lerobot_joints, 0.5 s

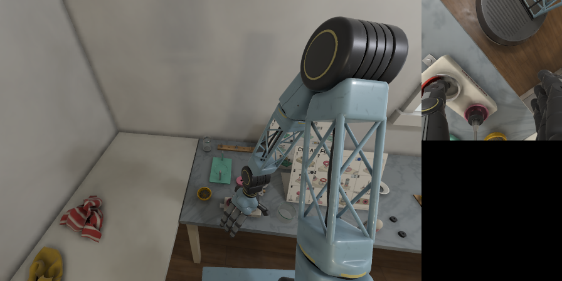R joints 6 33 15 141 -13 11 -115, 432 80 891, -8 9 -99, -69 71 12, 152, tips 0 -93 176, 30 91 178, 0 90 178, -30 90 178. Torso joints 580. Base. Camera 22 207 1737, 73 2 -68, 3 -100 0
{"j1.pos": 5.7, "j2.pos": 33.2, "j3.pos": 14.8, "j4.pos": 141.2, "j5.pos": -12.6, "j6.pos": 10.7, "j7.pos": -114.6, "grip.pos": 100, "thumb_x.pos": 0.0, "thumb_y.pos": -92.6, "thumb_z.pos": 175.8, "index_x.pos": 30.3, "index_y.pos": 91.1, "index_z.pos": 178.2, "middle_x.pos": 0.0, "middle_y.pos": 90.3, "middle_z.pos": 178.2, "ring_x.pos": -30.3, "ring_y.pos": 90.5, "ring_z.pos": 178.0, "t1.pos": 579.7, "forward.pos": 0.0, "left.pos": 0.0, "turn_left.pos": 0.0}

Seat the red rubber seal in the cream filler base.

{"j1.pos": 10.2, "j2.pos": 29.9, "j3.pos": 19.8, "j4.pos": 139.3, "j5.pos": -7.5, "j6.pos": 18.2, "j7.pos": -117.6, "grip.pos": 100, "thumb_x.pos": 0.0, "thumb_y.pos": -92.9, "thumb_z.pos": 175.7, "index_x.pos": 30.3, "index_y.pos": 90.7, "index_z.pos": 178.3, "middle_x.pos": 0.0, "middle_y.pos": 90.7, "middle_z.pos": 178.0, "ring_x.pos": -30.3, "ring_y.pos": 90.6, "ring_z.pos": 178.4, "t1.pos": 579.4, "forward.pos": -0.1, "left.pos": 0.0, "turn_left.pos": -0.1}
